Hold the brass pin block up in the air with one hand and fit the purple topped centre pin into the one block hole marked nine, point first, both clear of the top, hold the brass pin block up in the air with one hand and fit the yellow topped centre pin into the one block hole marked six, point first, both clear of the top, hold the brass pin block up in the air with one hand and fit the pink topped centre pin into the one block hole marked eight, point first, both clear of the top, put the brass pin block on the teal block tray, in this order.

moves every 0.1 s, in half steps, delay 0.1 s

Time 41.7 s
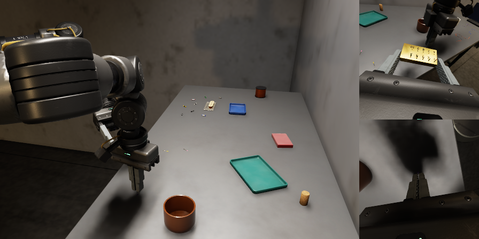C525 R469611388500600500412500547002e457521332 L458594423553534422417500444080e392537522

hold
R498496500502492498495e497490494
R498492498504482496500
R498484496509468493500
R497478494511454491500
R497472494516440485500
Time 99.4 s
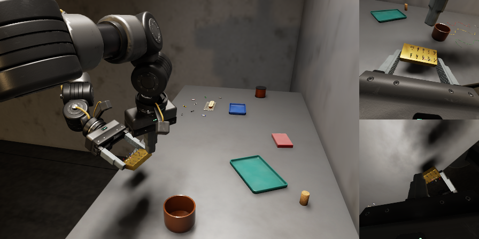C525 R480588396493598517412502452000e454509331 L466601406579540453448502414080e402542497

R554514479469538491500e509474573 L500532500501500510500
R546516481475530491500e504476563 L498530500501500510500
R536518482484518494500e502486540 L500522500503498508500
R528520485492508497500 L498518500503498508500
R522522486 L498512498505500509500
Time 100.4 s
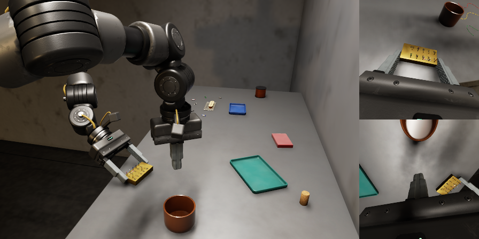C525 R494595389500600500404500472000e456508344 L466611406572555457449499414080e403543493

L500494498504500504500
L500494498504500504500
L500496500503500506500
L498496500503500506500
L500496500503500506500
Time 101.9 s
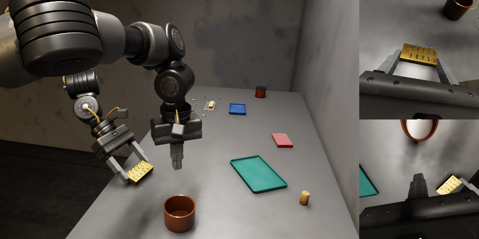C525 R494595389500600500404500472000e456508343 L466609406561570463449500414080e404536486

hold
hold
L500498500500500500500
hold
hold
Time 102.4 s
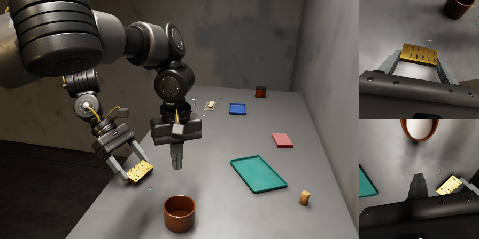C525 R494595389500600500404500472000e456508343 L466609406560571464449500414080e404535485

hold
hold
hold
hold
hold
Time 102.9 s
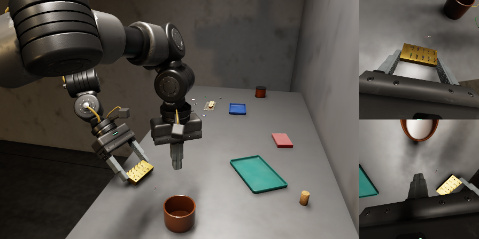C525 R494595389500600500404500472000e456508343 L466609406560571464449500414080e404535485

hold
hold
R498500500500500500510 L498490502
R498498500500500500509 L498480502
R496498502500504500500 L499462508496504498500
R490496503500508500500 L502448516492508495500
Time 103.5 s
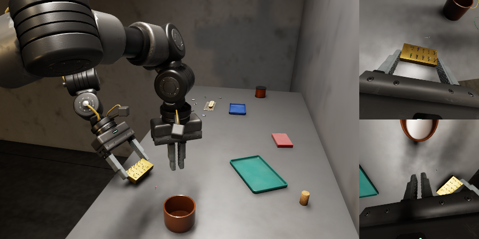C525 R494595389500600500404500473008e456508343 L466606406560571463448499415080e404533486

R479496506500518500500 L508436537485516488500e484476577
R469498509500530500500 L512432556478524482500
R459508512500540500500 L517440574473534473500
R452522513500546500500 L516458584469540469500
R453534511500544500500 L517484586471538469500
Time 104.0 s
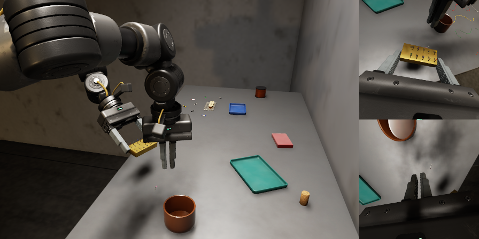C525 R486597391500600500400500498008e456510340 L469593419559553439430495429080e397534512

R459542510500540500500 L518500578475534469500
R469538507500530500500 L512510558481526474500
R479528504500520500500 L506510537488518483500
R488514501500510500500 L502504516493508491500
hold
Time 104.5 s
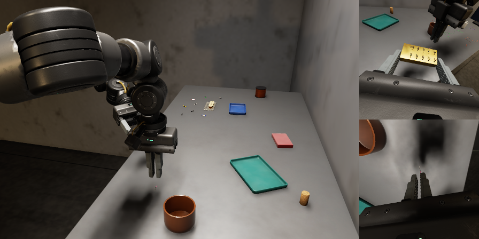C525 R480604393501600500402501521008e458515339 L472594432552534422417500444080e390548525

R498500500
hold
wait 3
R498504500
R498508500500502500500
R498512500
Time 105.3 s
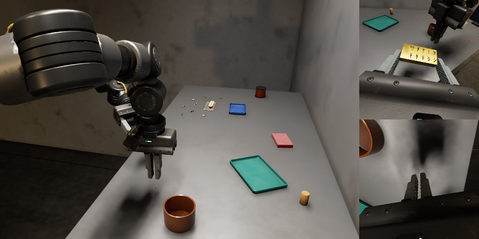C525 R479605393500600500402500521008e458516339 L472594432553533422417500444080e390548525

R500512500
R500512500
R500512500
R498512500500502500500
R498512500
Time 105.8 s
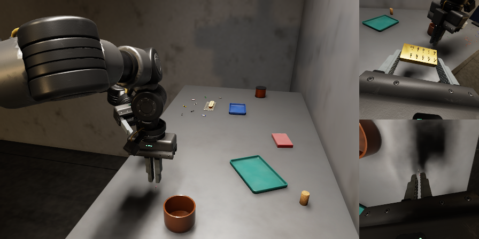C525 R480608393500600500402500522008e458518340 L472594432553533422417500444080e390548525

R498512500
R500512500
R500512500e500500500
R500512500
R498512500
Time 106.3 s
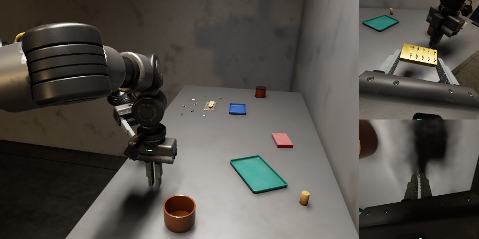C525 R480611393500600500403500523008e459519340 L472594432553533422417500444080e390548525

R498512500
R498510500
R500506500
hold
R500502500
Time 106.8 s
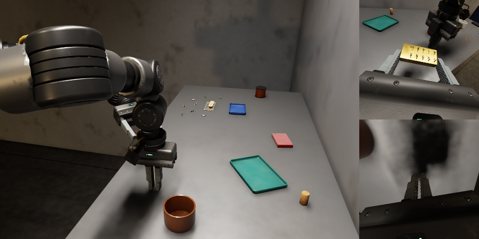C525 R480614393500600500403500523008e459520340 L472594432553533422417500444080e390548525

R498502500
R498504500
R500500500
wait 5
R498500500500500500503
R498500500500502500503
R498500500500502500503
R498500500500500500496
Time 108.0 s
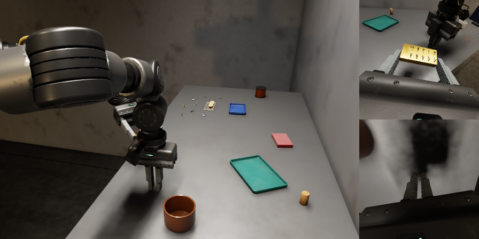C525 R480614393500600500403500523011e459520340 L472594432553533422417500444080e390548525

hold
hold
R500500500500494500500
R500500500500482500500
R500500500500460500500
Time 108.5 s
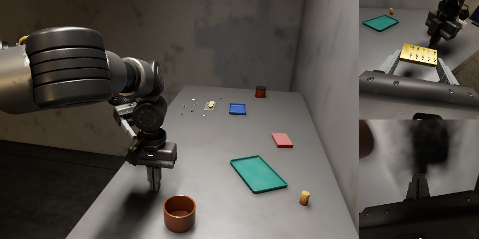C525 R480614393500600500401500516003e459520340 L472594432553533422417500444080e390548525

R500500500500432500500
R500500500500410500500
R498500500500398500500e497482508
R498500500500396500500e498488504
R500500502500396500500e500500500
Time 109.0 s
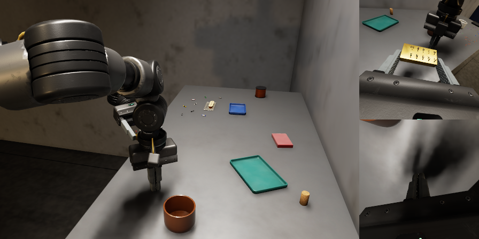C525 R479614393500600500413500450003e459518341 L472594432553533422417500444080e390548525

R500500500500396500500
R500500500500396500500
R498500500500396500500e500502498
R498500502500396500500
R500500500500398500500
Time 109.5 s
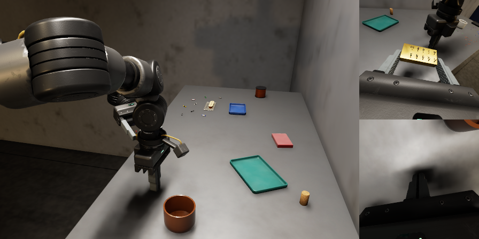C525 R479614393500600500482500402002e459518341 L472594432553533422417500444080e390548525

R500500500500398500500
R498500500500398500500e501506494
R498500500500398500500
R498500498500412500500
R500500500500432500500
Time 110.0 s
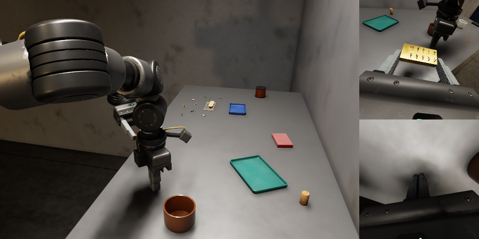C525 R480614393500600500560500420003e459518341 L472594432553533422417500444080e390548525

R498494500500458500500
R498480500500480500500
R500474500
R500482500
hold
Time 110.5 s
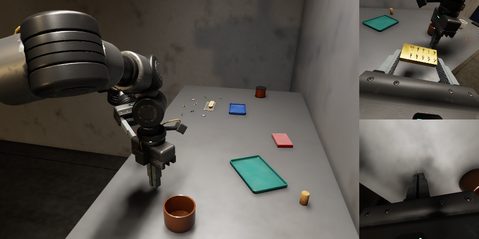C525 R480611393500600500574500433003e458516341 L472594432553533422417500444080e390548525

hold
hold
R496494498507500495495
R494490495513500487500
R491482491526500477500
R489476487538500466500
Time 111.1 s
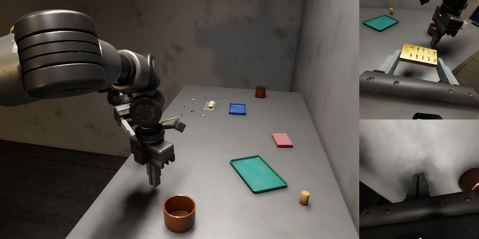C525 R479609392508599508574500433000e456516333 L472594432553533422417500444080e390548525

R484472482547500456500
R480472480553500451500
R476480479557498452500e412582332
R476490477557498452500
R476498477551500455500
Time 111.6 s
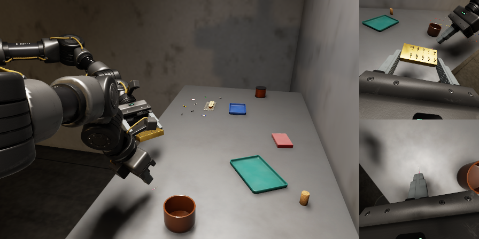C525 R474604388542577548575501434000e439531295 L472594432553533422417500444080e390548525

R476504475544502458500
R482504478535500467500
R490504481525500476500
R495500489514500485500
hold
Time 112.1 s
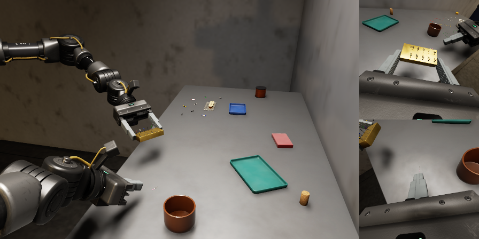C525 R471605383558552563574500433000e422545279 L472594432553533422417500444080e390548525

hold
hold
hold
hold
R505504507500502500510
R513508515500504500509
